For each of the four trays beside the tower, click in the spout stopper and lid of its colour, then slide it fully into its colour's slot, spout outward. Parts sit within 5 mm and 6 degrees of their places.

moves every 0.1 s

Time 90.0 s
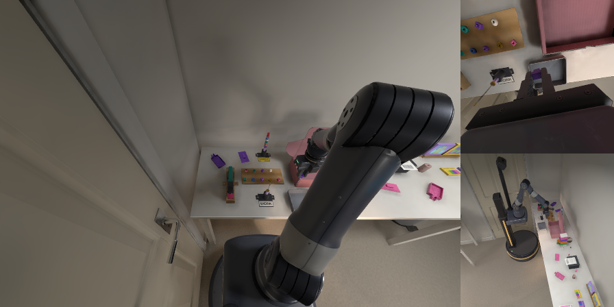C549 R583653349500600499599500511019e556534296 E500549

hold
hold
hold
hold
hold
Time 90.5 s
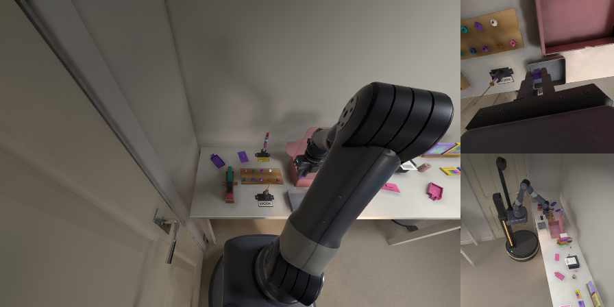C549 R583653349500600499599500511019e556534296 E500549

R490501506500498500500
R478502513500497500500
R466503519500495500500
R459503523500494500500
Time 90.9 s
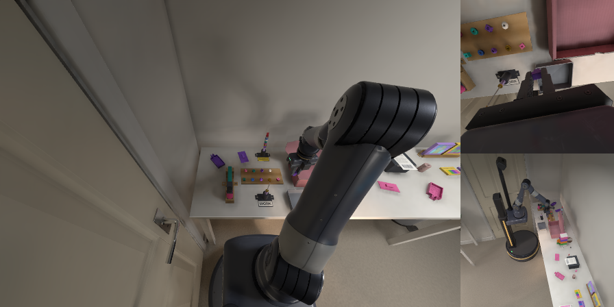C549 R574654354500600499599500515019e553534299 E500549

R456503525500494501500
R455504525500494501500
R454504526501493501500
R454504527501493500500
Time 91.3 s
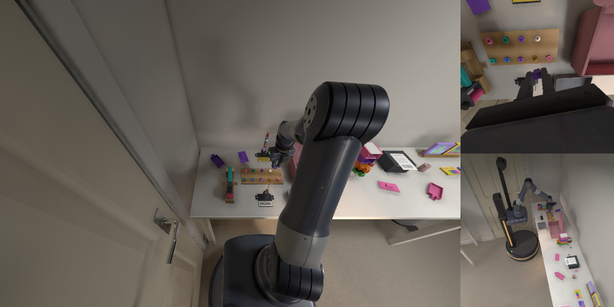C549 R554656366500600499597500525019e545537306 E500549

R456503526500494500500
R455503526500493501500
R455504526501493501500
R455504526501494500500
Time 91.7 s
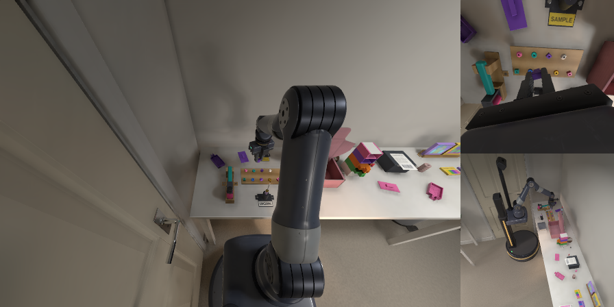C549 R534658378501600499594500535019e536542314 E500549

R455504525500494500500
R455504525500493501500
R455506526500493501500
R456508526500494501500
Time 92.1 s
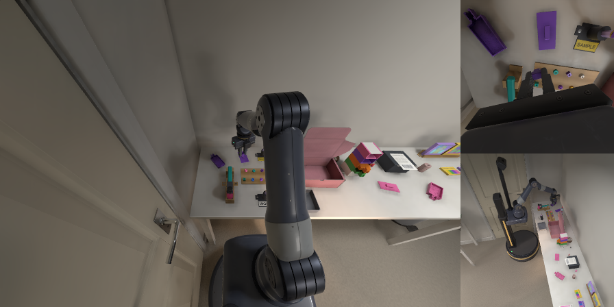C549 R512661391501600499589500545019e524553325 E500549

R457511525501494500500
R457513525501493500500
R457514525501494501500
R458514524500494501500
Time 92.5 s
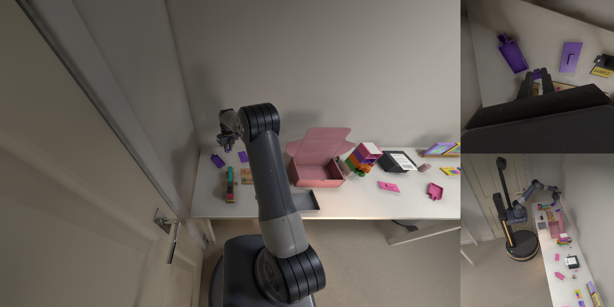C549 R495666401501600499585500552019e516563331 E500549

R460514523500494500500
R464514521501495500500
R472512516501496501500
R481510510501497501500
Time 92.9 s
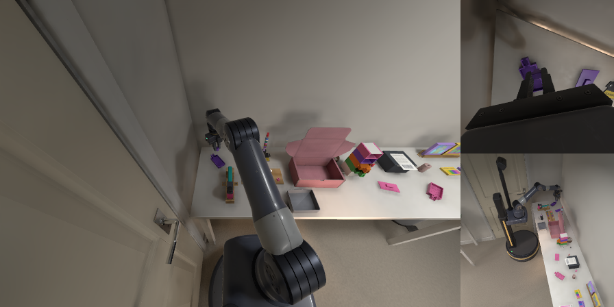C549 R479673410501600499581500559019e508579338 E500549

R491505505
hold
R502499499500500500500
hold
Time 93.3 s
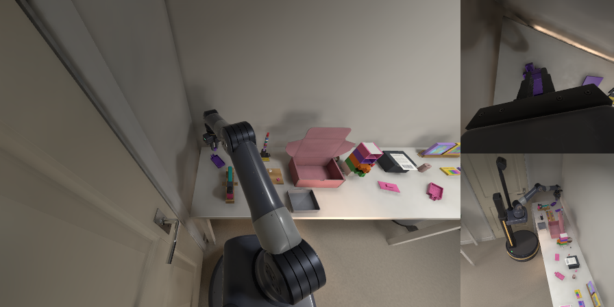C549 R477674411501600500580500560019e506582339 E500549

R500500498
R495504494
R490508490
R491511491
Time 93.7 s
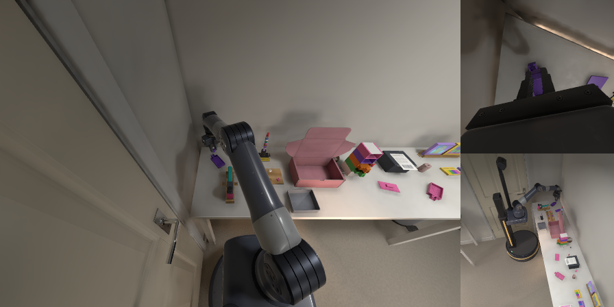C549 R474677409501600500580500560019e504583338 E500549

R496513494
R499513498
R500510499
R501509499
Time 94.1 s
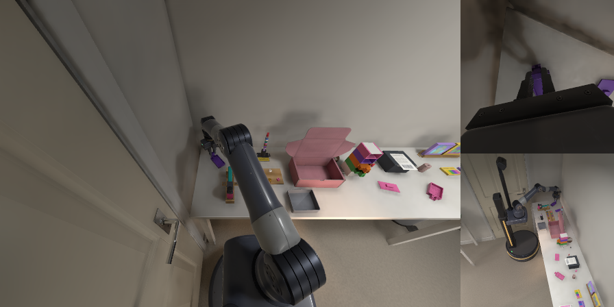C549 R473682408501600500580500560019e504585339 E500549

R501509499
R501506499
hold
hold
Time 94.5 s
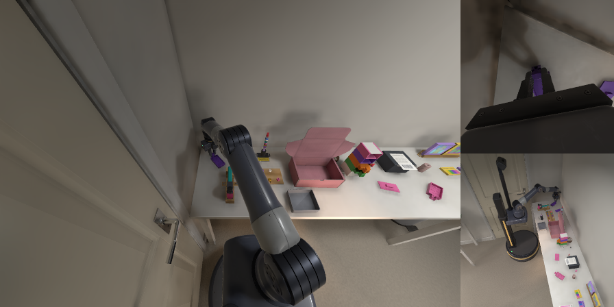C549 R473684408501600500580500560019e503586339 E500549

R501506499499500500500
R501508499
R501510499
R501513499
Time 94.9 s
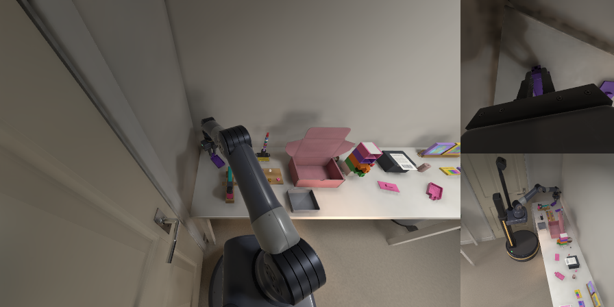C549 R473684409501600499580500560019e503587340 E500549

R501514499
R501515499
R501516499
hold
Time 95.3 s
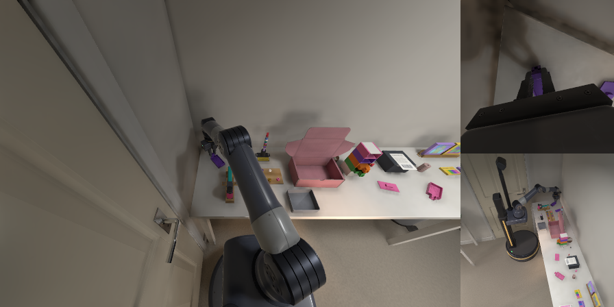C549 R473684409501600499580500560019e503587340 E500549

hold
R501507499
R501500499
R501498499
R501498499500500500521
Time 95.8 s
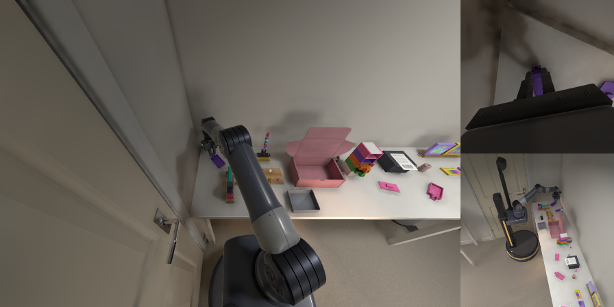C549 R473684408501600499580500560019e503586339 E500549

hold
hold
hold
R501497499
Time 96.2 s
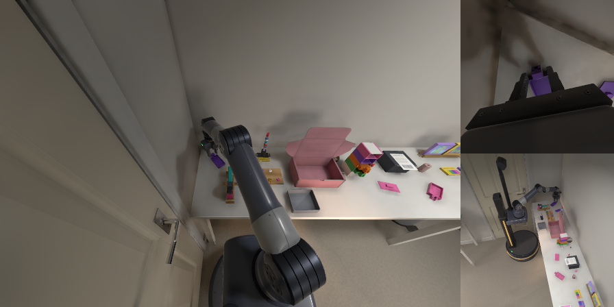C549 R473684408501600499580500560040e503586339 E500549

R502487499
R506477499500501500500
R521476499501505500500
R537481498501509500500
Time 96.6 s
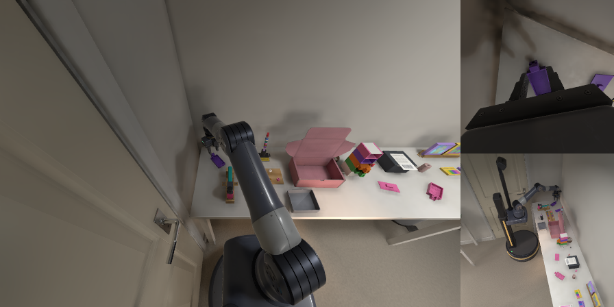C549 R477676408501600499582500557040e506580338 E500549

R548488497500512501500
R552495497500513501500
R553499497500513500500
R552499497500512499500
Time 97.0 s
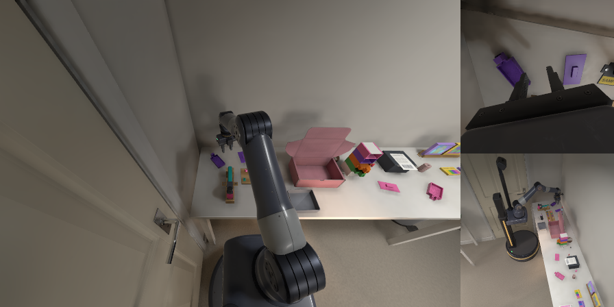C549 R499673407500600499591500541040e518571337 E500549

R551499497500512499500
R547499498500511500500
R535500498500508500500
R524501498500506500500
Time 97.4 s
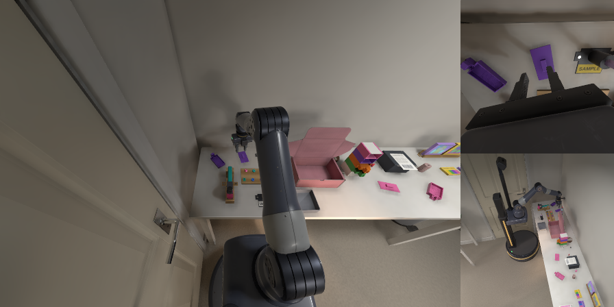C549 R518673406500600499597500526040e527567336 E500549

R513500499
hold
hold
hold
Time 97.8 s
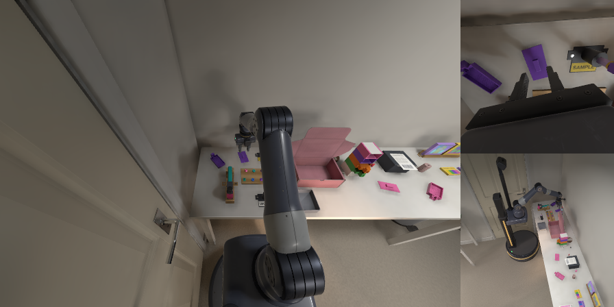C549 R521673406500600499597500523040e529567337 E500549

R500510499
R500520498
R500523498
R500520499500500500500
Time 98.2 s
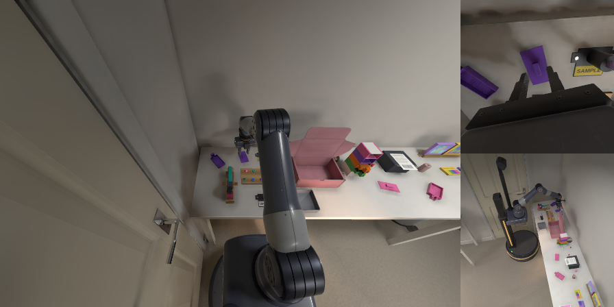C549 R521681406500600499597500523040e529570339 E500549

R500516499
R500511499
R500505499
hold
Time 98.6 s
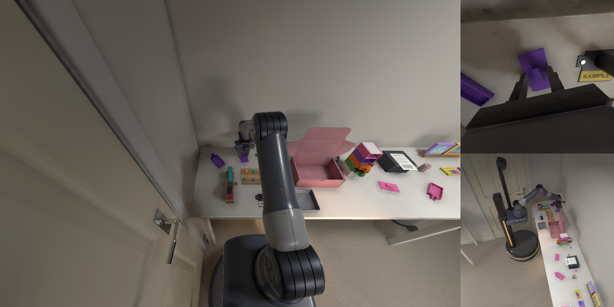C549 R521686406500600499597500523040e529574340 E500549

hold
R501500499500500500460
hold
R501499500
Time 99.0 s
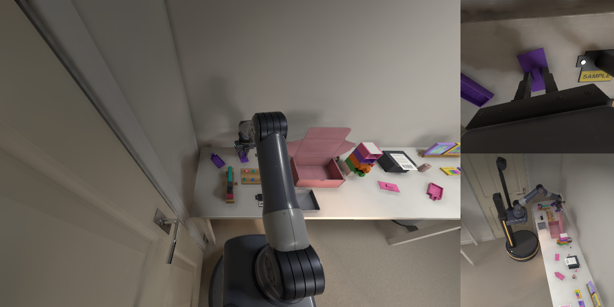C549 R521686406500600499597500523021e529574341 E500549

hold
hold
hold
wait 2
R498487499
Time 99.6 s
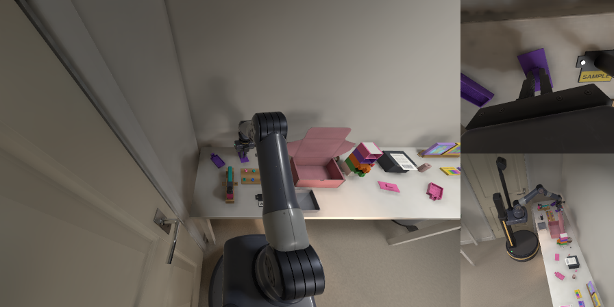C549 R521686406500600499597500523013e529574341 E500549

R493475500500498500500
R478470503500493500500
R464472505500488500500
R454478506500486500500
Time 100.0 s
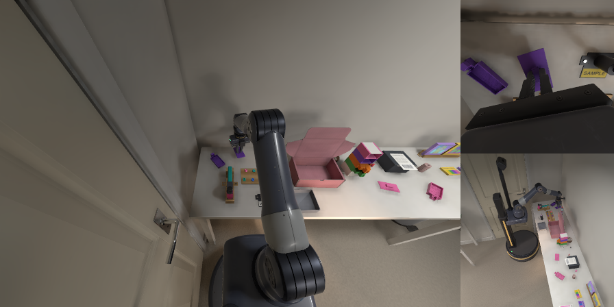C549 R509673408501600499594500535013e521570337 E500549

R450485507500484500500
R450493507500484500500
R453499506500485501500
R465504504500489501500
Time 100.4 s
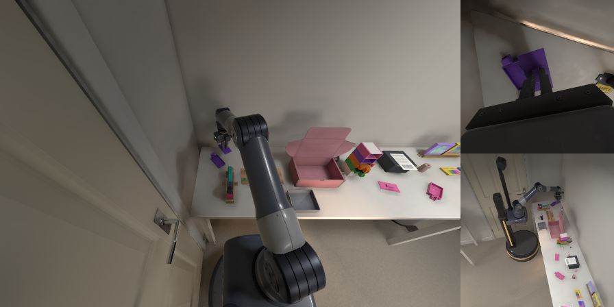C549 R490671411501600498584500554013e513576338 E500549

R477507503501493501500
R489505501501496500500
hold
hold
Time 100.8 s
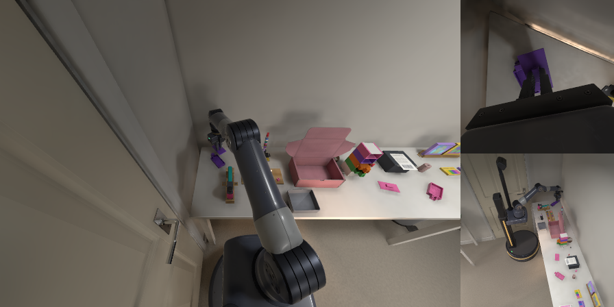C549 R483674412501600499580500560013e510580339 E500549

hold
hold
hold
R502498499
hold
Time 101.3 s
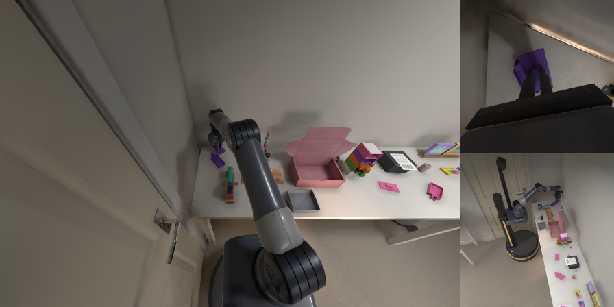C549 R484673412501600499580500560013e510580339 E500549

hold
hold
R499501489
R498503478
R497506470
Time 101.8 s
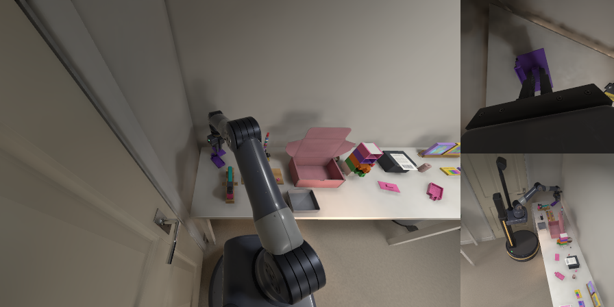C549 R483674407501600499580500560013e509576337 E500549

R497510468
R497513475
R499514486
R500513494
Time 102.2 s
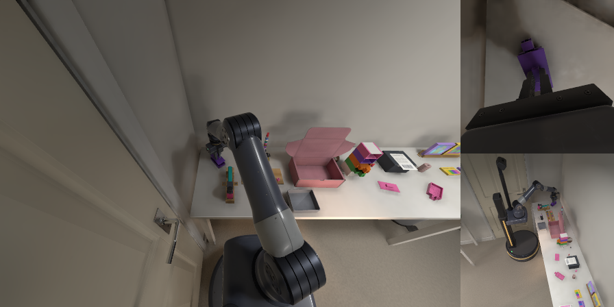C549 R482680397501600499580500560013e508571334 E500549

R500511498
R501510499
R501509499
R501511499
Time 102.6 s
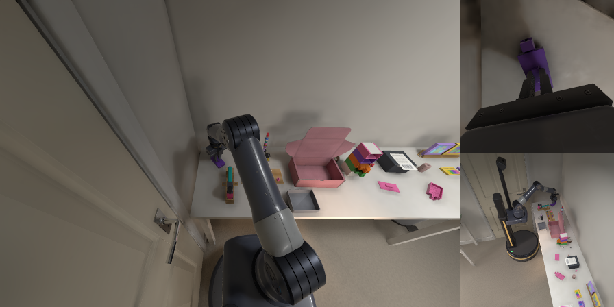C549 R481684397501600499580500560013e507573335 E500549

R501515499500500500500
R501516499
hold
hold
R501508499
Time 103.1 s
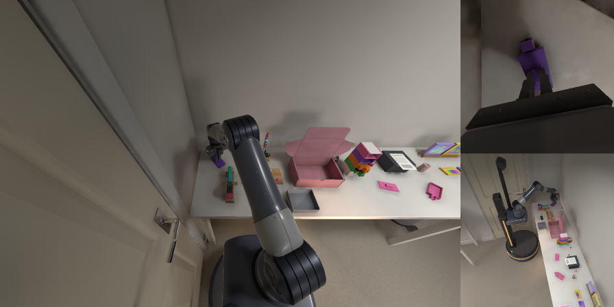C549 R481684398501600499580500560013e507574336 E500549

R501499499
R501488499500497500500
R502479499500491500500
R502482500500482500500
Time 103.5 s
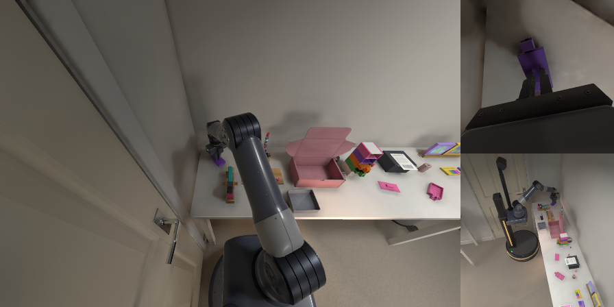C549 R482679397501600499576500565013e508570333 E500549

R503490500500473500500
R503496501500469500500
R503498501500467501500
R502499500500467500500
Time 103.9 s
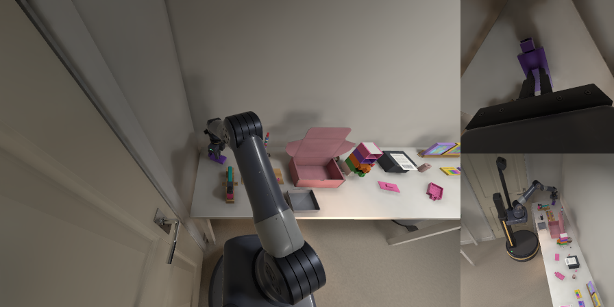C549 R482677398500600499541501591013e509570333 E500549

R502498500500467500500
R502499500500467500500
R503499501500467500500
R503499501501467500500
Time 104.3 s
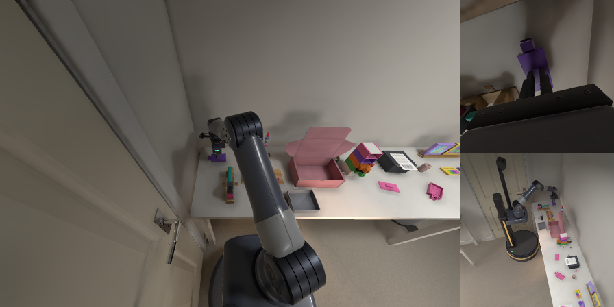C549 R483677398501600499491502600013e509570333 E500549

R503499500501467501500
R503499500500467501500
R503499500500467500500
R502499500500467500500
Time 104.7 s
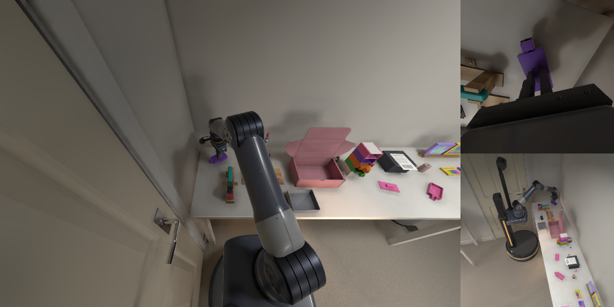C549 R484677399500600499443501582013e509570334 E500549

R502499500500467500500
R503500500500468500500
R502501500501470500500
R502507500501476500500
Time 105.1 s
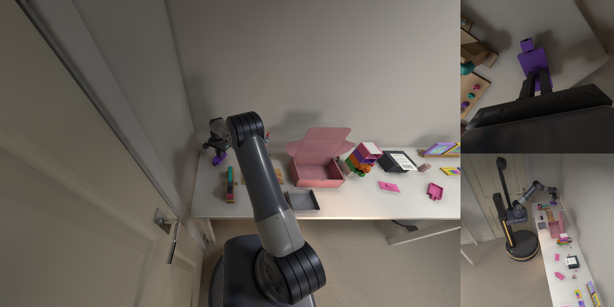C549 R485678399501600499411501547013e510570334 E500549

R502512500500483500500
R501513500500492500500
R501511499500497501500
R501505499
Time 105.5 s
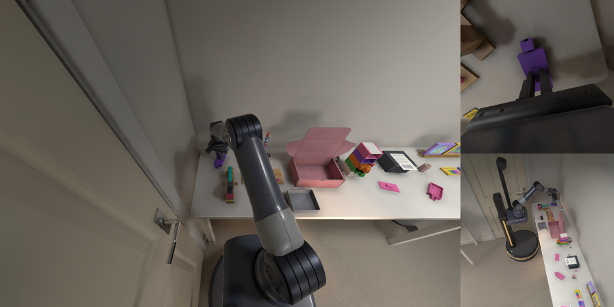C549 R485683399500600499405501531013e509573336 E500549

R501501499
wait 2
R501499499
R501498499500500500527
hold
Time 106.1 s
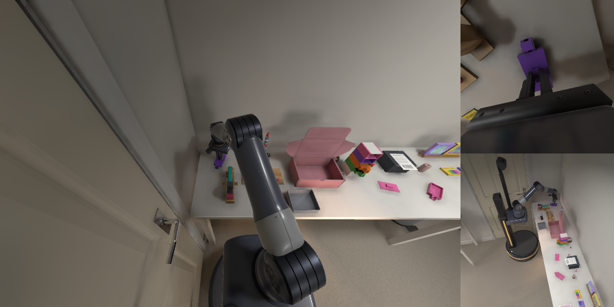C549 R485683399500600499405501531016e509573336 E500549

R500498499
hold
hold
hold
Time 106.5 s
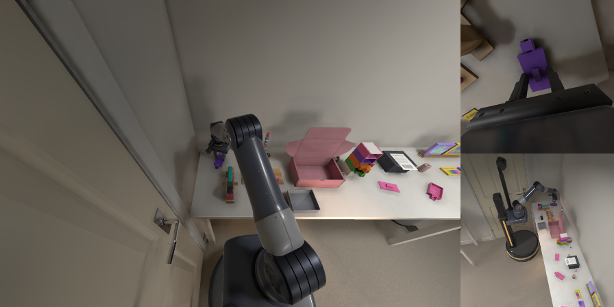C549 R485683399500600499405501531040e509573336 E500549

R501497499
R501487498500502500500
R501478498500506500500
R500478496499516501500
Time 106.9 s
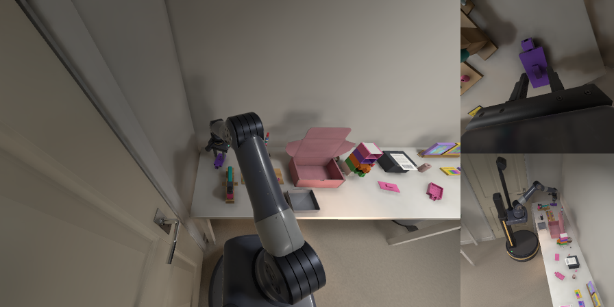C549 R485678399500600499406501535040e510570334 E500549

R499485494498526501500
R498490494497531501500
R498495493497532502500
R499496493498533502500
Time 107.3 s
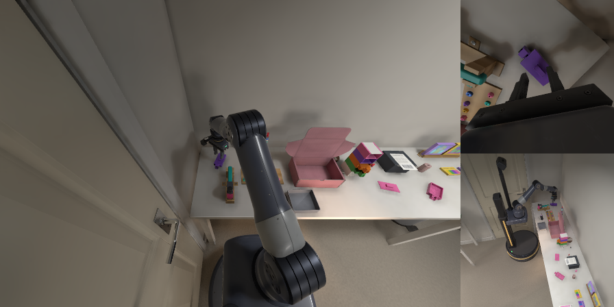C549 R484674397497600496431501572040e511568333 E500549

R499497493499533502500
R498498494499533503500
R498499494499532503500
R498498494499533503500
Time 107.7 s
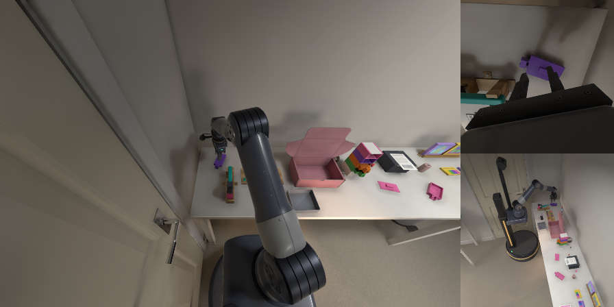C549 R483673394492600497474501596040e512565331 E500549

R498498494500533503500
R499499494500533502500
R499499494500533503500
R498499494500533503500
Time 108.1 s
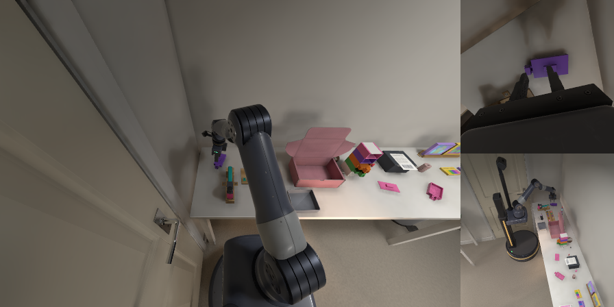C549 R482673392488599502524501597040e512561329 E500549

R499499494501533503500
R499498495502533502500
R499498495501532502500
R499499495502533502500
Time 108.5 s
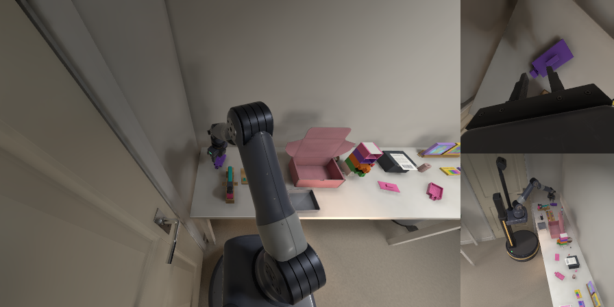C549 R481673390488599510568500573040e512558325 E500549

R500500495502533502500
R500499495502533502500
R500498495503533501500
R501499494503533501500
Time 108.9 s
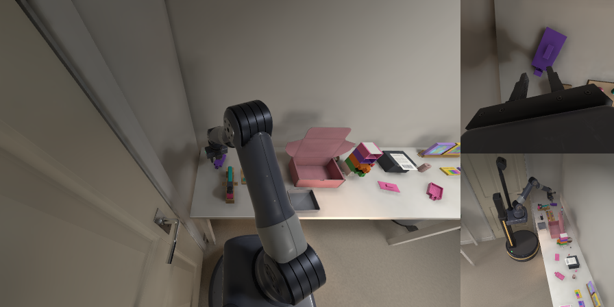C549 R480673388494598519595500532040e510555322 E500549

R501500494503533501500
R501501495502532500500
R500502495502530500500
R501502496502524500500
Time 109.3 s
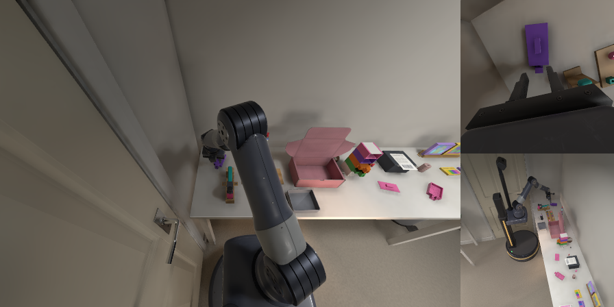C549 R480673386504597523599499485040e506555320 E500549

R502502496502517500500
R501501497501509500500
R501500499500503500500
R501499500
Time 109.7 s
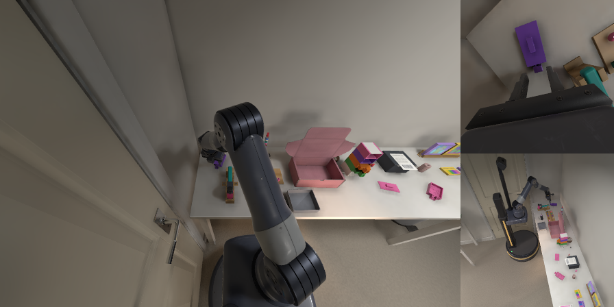C549 R481674385508597524595499469040e505556320 E500549

hold
R501500499
R501509500
R502519501
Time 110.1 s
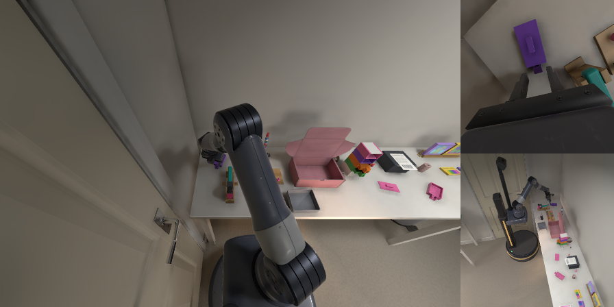C549 R481677386508597524595499469040e504557321 E500549

R502522501
R501521500
R501515499
R501510499
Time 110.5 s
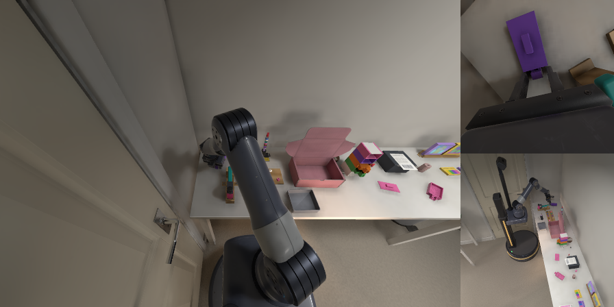C549 R481686386508597524595499469040e502563325 E500549

R501505499
R501501499
hold
R501499499500500500460
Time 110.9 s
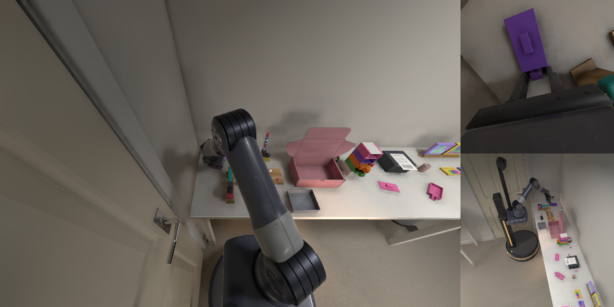C549 R481687386508597524595499469040e502563325 E500549

hold
hold
hold
hold
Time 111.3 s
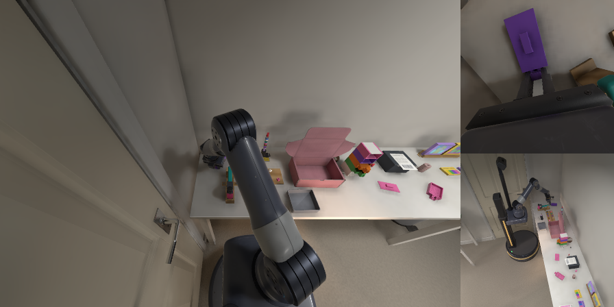C549 R481687386508597523595499469019e502563325 E500549

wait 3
R501488499
R501475498
R503462494
R505455490
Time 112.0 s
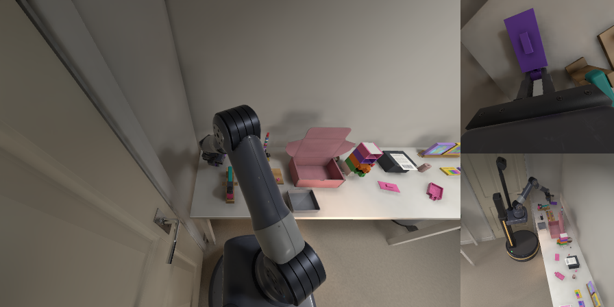C549 R481677385508597524595499469019e504557321 E500549

R506451487
R506451487
R506451487
R506451486
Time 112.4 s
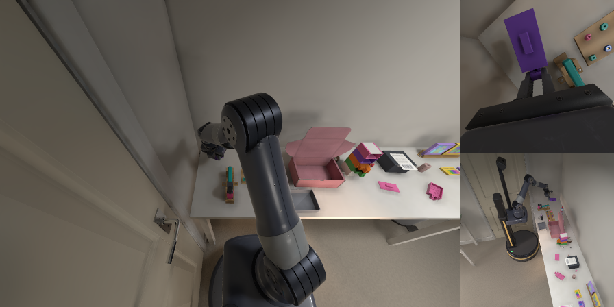C549 R483656380508597524595500469019e511544309 E500549

R507450486
R507451486
R507451486
R506452487
